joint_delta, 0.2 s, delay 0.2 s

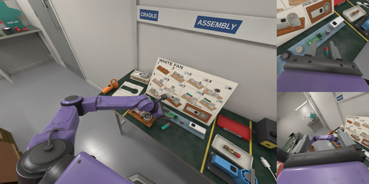R joints 145 108 93 141 131 58 -4, 291 -189 1429, 47 88 -7, 81 -47 -36, 94. L joints 59 49 103 114 54 43 -7, 515 18 991, 39 -68 -62, -87 -49 0, 39. Torso joints 826. Base. Camera 123 35 1544, 63 30 -72, 44 -90 0

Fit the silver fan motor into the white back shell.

R500498501500500499502500 L431309512459029652859500
